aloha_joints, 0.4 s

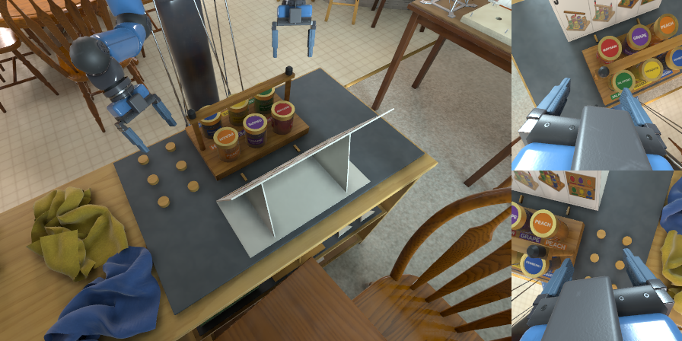R joints 28 -10 124 24 -95 -47, 428 -301 183, 45 21 -87, 43 -91 0, 94. L joints 1 -17 139 16 -96 -28, 390 160 224, 41 -27 -87, -54 -84 1, 94. Torso joints 777. Base. Camera 974 -312 723, -48 26 -84, 53 85 -4
[0.018, -0.301, 2.420, 0.281, -1.678, -0.492, 1.00, 0.491, -0.166, 2.168, 0.411, -1.660, -0.822, 0.99, 0.777, 0.000, 0.000, 0.000]

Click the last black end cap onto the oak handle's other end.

[0.224, -0.250, 2.258, 0.308, -1.584, -0.595, 1.00, 0.492, -0.167, 2.169, 0.412, -1.660, -0.823, 0.99, 0.777, 0.000, 0.000, 0.000]
